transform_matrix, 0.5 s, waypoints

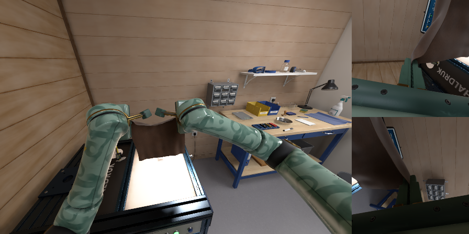R 559 -119 1346, 90 -1 -44, 44 -1 90, 2. L 565 87 1343, 89 -1 -45, -45 1 -89, 2. Base. Head -11 26. Camera 114 -18 1568, 88 -18 -44, -20 -98 0
right matrix: 0.012 0.444 0.896 0.559 1.000 -0.009 -0.008 -0.119 0.004 0.896 -0.444 1.346; gripper: 0.002
left matrix: -0.011 -0.449 0.894 0.565 -1.000 0.010 -0.007 0.087 -0.006 -0.894 -0.449 1.343; gripper: 0.002
base: 0.000 0.000 0.000
head: -0.200 0.451

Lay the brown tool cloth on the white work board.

right matrix: 0.010 0.638 0.770 0.600 1.000 -0.011 -0.004 -0.121 0.006 0.770 -0.638 1.269; gripper: 0.001
left matrix: -0.007 -0.639 0.769 0.606 -1.000 0.008 -0.002 0.087 -0.005 -0.769 -0.639 1.266; gripper: 0.000
